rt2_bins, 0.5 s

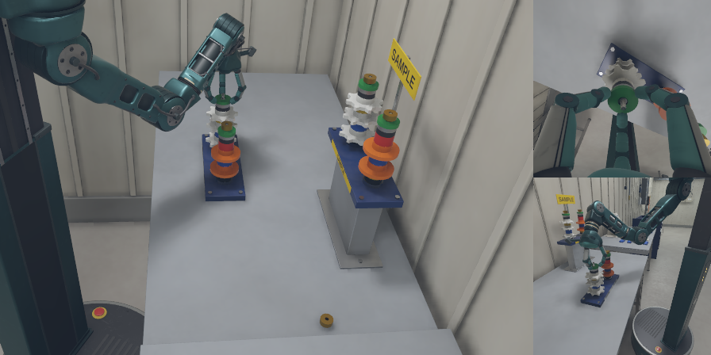R 195 521 197, 0 0 -100, 46 -89 0, 42, tips 0 -28 152, 26 15 152, -26 15 152. Base. Camera 729 -744 995, -22 75 -62, 93 35 9

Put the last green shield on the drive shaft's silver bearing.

0 128 127 134 128 128 128 167 128 121 129 135 132 129 121 132 129 128 128 128
